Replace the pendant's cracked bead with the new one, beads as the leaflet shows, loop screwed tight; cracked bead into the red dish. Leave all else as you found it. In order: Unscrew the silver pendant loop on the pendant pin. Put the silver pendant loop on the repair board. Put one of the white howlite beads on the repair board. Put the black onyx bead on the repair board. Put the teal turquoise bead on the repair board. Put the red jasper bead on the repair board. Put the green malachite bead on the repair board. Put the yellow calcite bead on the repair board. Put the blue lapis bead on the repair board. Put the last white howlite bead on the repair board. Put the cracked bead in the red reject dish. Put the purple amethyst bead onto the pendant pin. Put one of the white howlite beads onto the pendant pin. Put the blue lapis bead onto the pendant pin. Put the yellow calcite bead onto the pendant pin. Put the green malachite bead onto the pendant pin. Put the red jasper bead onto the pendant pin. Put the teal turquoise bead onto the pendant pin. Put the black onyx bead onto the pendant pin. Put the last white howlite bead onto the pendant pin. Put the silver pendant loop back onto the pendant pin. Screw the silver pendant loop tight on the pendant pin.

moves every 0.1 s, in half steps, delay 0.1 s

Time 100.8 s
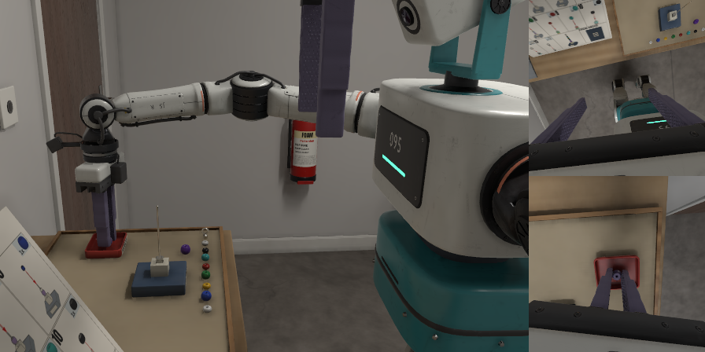C517 R423610477500600500509500600019e495536497 L514526376500600500496500600128e545481311

R500504500
hold
hold
hold
hold
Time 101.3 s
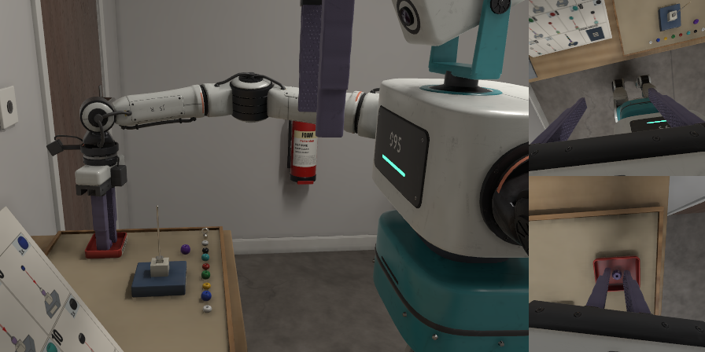C517 R423610477500600500509500600027e495537497 L515526376500600500496500600128e545481311

hold
R500484500
R504470499
R521462499500494500500e511470523
R542464497500488500500e524466547
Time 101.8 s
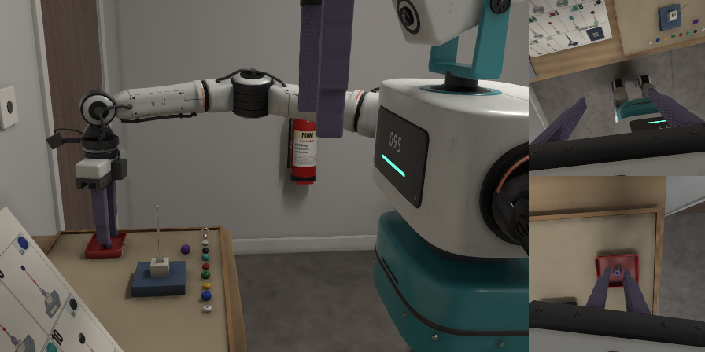C517 R425605476500600500507500600027e496533500 L514526376500600500496500600128e545480311

R568474497500486500500e538470568
R589484496500486500500
R598492494498488498500
R598502494498488498500
